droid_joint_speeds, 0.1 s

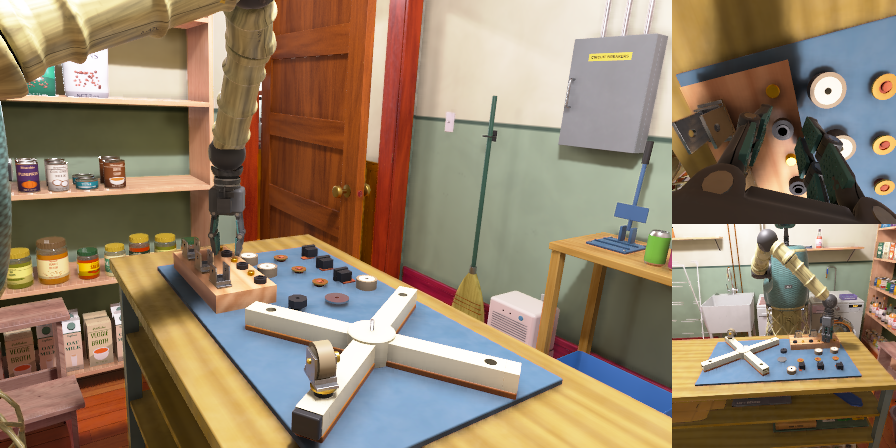R joints 117 -7 46 97 -59 -45 20, 634 206 78, 0 0 -100, 86 -50 0, 43. Torso joints 741. Base. Camera 205 -921 449, 54 81 -25, 84 -54 5

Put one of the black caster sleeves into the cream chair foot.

[-0.02, -0.01, -0.02, 0.00, -0.01, 0.02, 0.01, 0.62, 0.000, 0.000, 0.000, 0.00]
